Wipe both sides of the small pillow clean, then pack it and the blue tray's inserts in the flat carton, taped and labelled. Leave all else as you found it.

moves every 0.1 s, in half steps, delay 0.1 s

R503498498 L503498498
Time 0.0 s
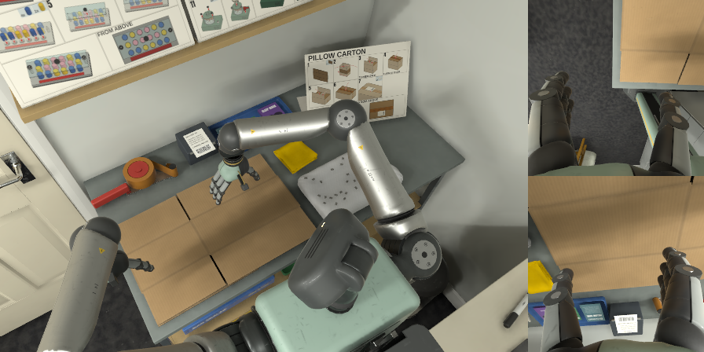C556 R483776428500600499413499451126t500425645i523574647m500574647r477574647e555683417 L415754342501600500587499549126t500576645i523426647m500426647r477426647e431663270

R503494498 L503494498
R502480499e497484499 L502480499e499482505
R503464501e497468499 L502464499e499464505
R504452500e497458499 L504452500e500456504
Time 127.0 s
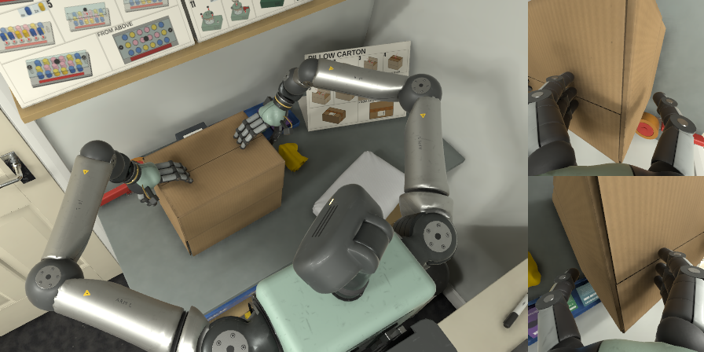C556 R500752456450582473428443460114t500434645i523567646m500566646r477567646e600677433 L437750410544587524424550459115t500566645i523434646m500434646r477434646e408687317

Ri500495502r500494502 L495512508496500505500m500506502r500505502
R505514492i500494502 Li500509503
Rm500488503r500493502 Lm500507502
Ri500493502r500493502 Li500510503r500506502
Rr500493502 Lm500508502
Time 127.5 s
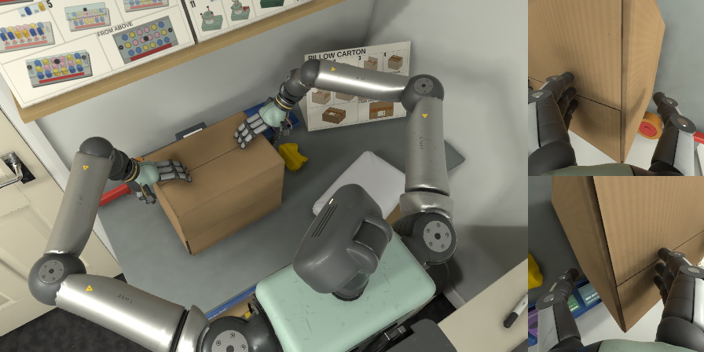C556 R500752455450582474427443462114t500434645i523566646m500566646r477566646e601677433 L436750411545586523423550461115t500566645i523434646m500434646r477434646e409686319

R502516496 Li500510502m500508502r500507501
R502516499501496495500i500493502m500488502r500492502 L498512504494494506500i500511502m500508502
R499514503501494495500 L498512504494492506500m500508502
R497514507503492493500i500493502m500488502 L496512505496490505500m500508502r500507502
R494514510503492493500i500493502 L496512505496490505500m500508502
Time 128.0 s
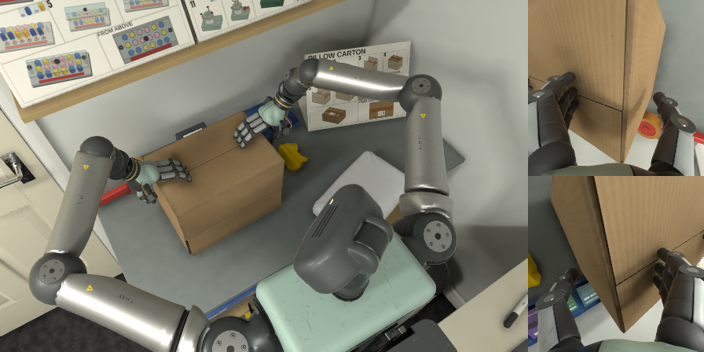C556 R499752456450582472428443460113t500434645i523565647m500565647r477565646e600677433 L436750411544587524424550459114t500566645i523435646m500435646r477435646e409686319

R493512509501492495500i500492502 L498512504494490506500
R495508508501492495500r500493502 L499510503494490506500i500509503
R499504505503494493500 L501510502496492505500
R508494502503496493500i500493501m500490502 L503510498
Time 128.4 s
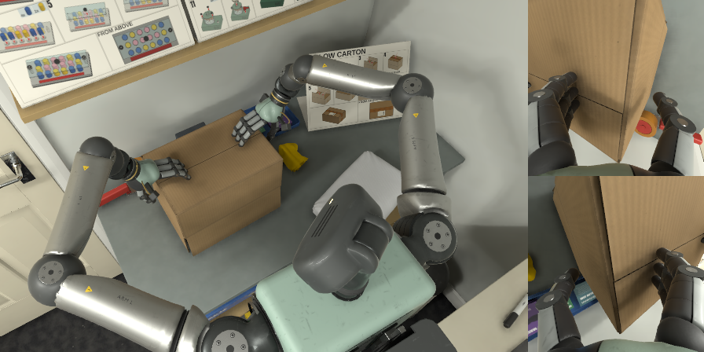C556 R498751458452582470430443456111t500434645i523564647m500563647r477563647e595676433 L436750412542587526426549454112t500566645i523437647m500436647r477436647e409687319

R521488499t500501500i500498500m500495501r500498500 L504510495i500507502
R532488499t500505500i500503499m500502499r500502499 L504510495
R539492502t500508500i500505499m500504499r500504499 Li500506501m500506501
R527502502t500511500m500505499 L502510496i500505501m500505501
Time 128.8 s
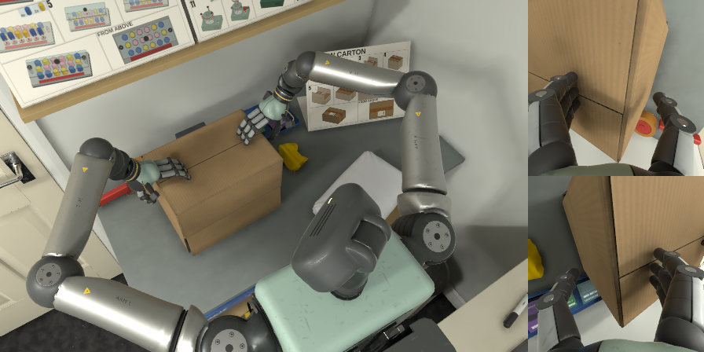C556 R502749459454584470429445455105t500436645i523562647m500559647r477561647e596674432 L436750412542587526427550454112t500566645i523438647m500437647r477436647e408687318

R513514502t500502501i500498500m500499500r500498500 Li500504501r500505501
R502516499t500508502i500492501m500493501r500492501 L499510498i500503501m500504501
R499512498t500498500i500498500m500501500r500501500 L495506496m500503501r500504501
R502510499t500500499i500501500m500501500 L480490486498496504500i500502501
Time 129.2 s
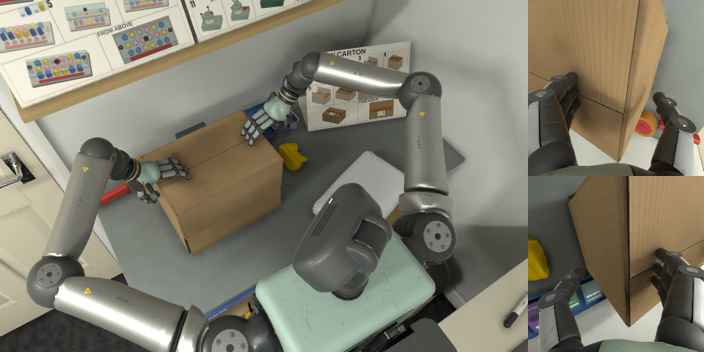C556 R504751459454584470430445455100t500444646i523562647m500561647r477562647e599675432 L436750412542587526426549454111t500566645i523438647m500437647r477437647e408687318

Rr500502500 L458474481499490503500t500498500i500503500m500503500r500503500e498478478
Rt500500499 L428478485505472497500t500494499i500504499m500504499r500504499e491490457
Rr500499500 L401494489512454493500t500491500i500506499m500505499r500505499e482520439
Rt500501500i500498501m500498501 L379514493516440488500t500489500i500508499m500508499r500508499e479542426
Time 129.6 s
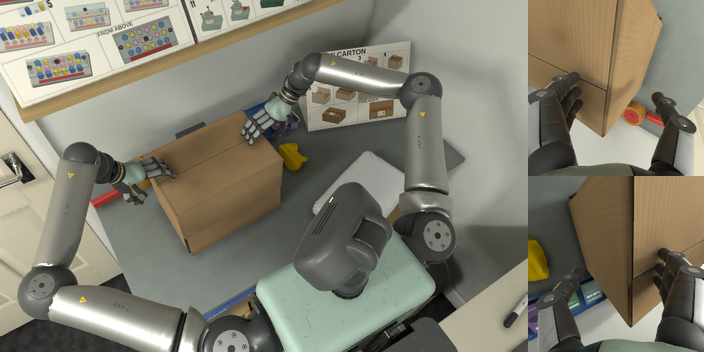C556 R505751459453583470430444455104t500443645i523566646m500565646r477566646e600675432 L421746409537585537438553441101t500561645i523443647m500442647r477442647e406687307

L369524499520430486500t500490500i500509500m500509500r500509500e484552426
Rt500499500 L370530505520424486500t500492500i500511500m500511500r500511500e490548432
Ri500499500 L382536512515424486500t500493500i500511500m500511500r500511500
Rm500499500 L407552528504426491500t500494500i500512500m500512500r500512500
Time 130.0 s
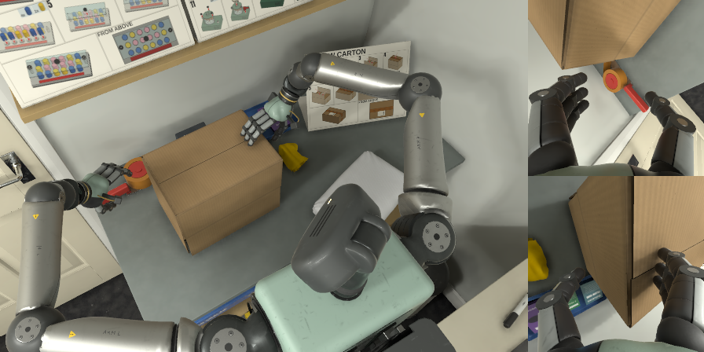C556 R505751459453583470430445455104t500443645i523566646m500565646r477566646e600675432 L396752410522577561476564427083t500553645i523453647m500452647r477452647e404694295

L435570543494426494500t500493500i500505500m500510500r500510500
Rt500501501i500496501m500496501r500495501 L469590565482426497500t500492500i500505500m500505500r500505500
L491604575472428496500t500491500i500504500m500504500r500504500
L506600576470436497500t500491500
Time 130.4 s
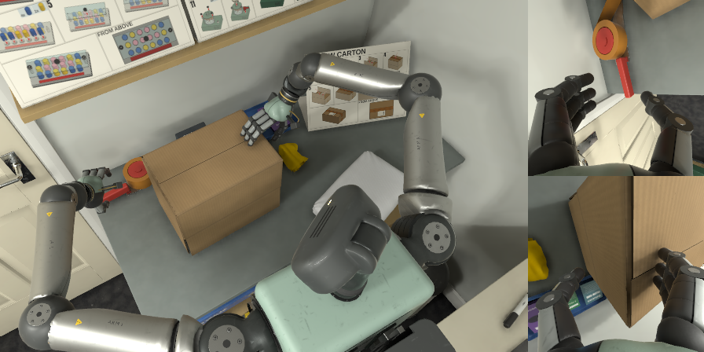C556 R505751459453583470430445455104t500443645i523566646m500565646r477565646e599676432 L382772423489583554527555421065t500544645i523461647m500462647r477462647e405702311

L507586563474446499500t500496500i500504500m500505500r500505500e553516655
L509560546481462500500t500499500i500501500m500501500r500501500e553514624
L506532526488478500500t500498500
L506516510494488501500t500497500
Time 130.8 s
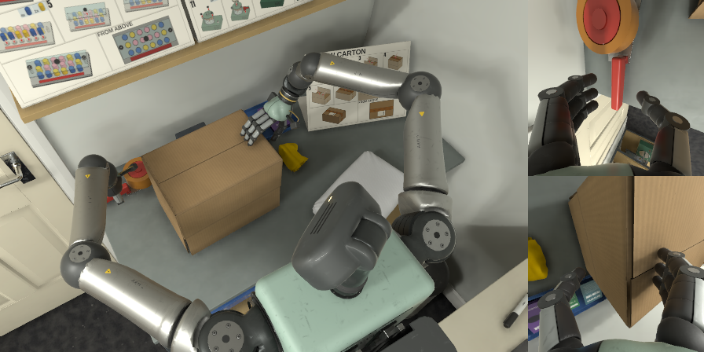C556 R504751459453583470430444455104t500444646i523566646m500565646r477565646e599675432 L382786433477590536551543425058t500540645i523464647m500465647r477465647e414705335

hold
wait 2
Rm500496501
hold
hold
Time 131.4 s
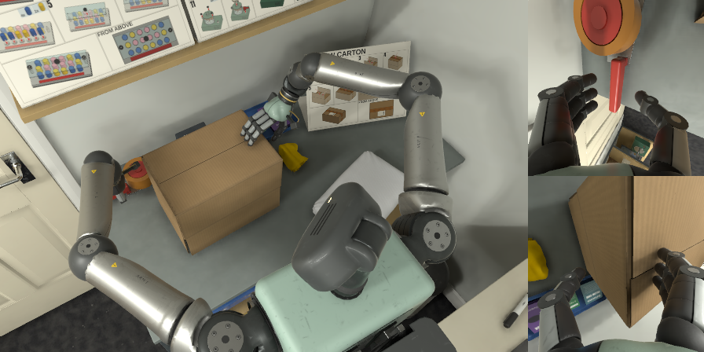C556 R505751459453583470430445455104t500444646i523566646m500565646r477565646e600675432 L383787433476591535552542426056t500538645i523464647m500465647r477464647e415705337

L499500498
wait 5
L502498499
hold
hold
hold
R502508499 L499506503
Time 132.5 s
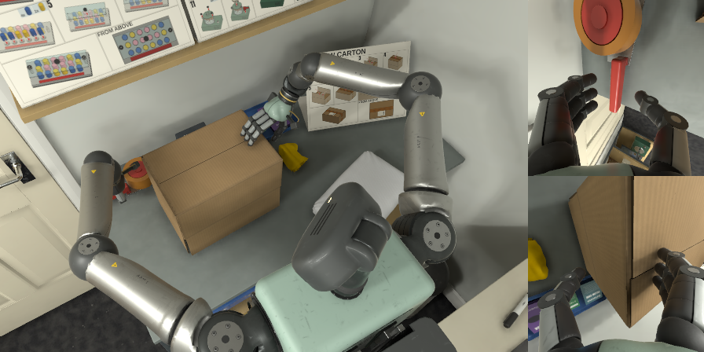C556 R505751459453583470430445455103t500444646i523566646m500565646r477565646e599675432 L383787433476591535552542426056t500538645i523464647m500465647r477464647e416705337

R502512499 L496516505
R502516499 L493530509499500498500
R502516499 L490540515
R502516499 L490544518499500498500
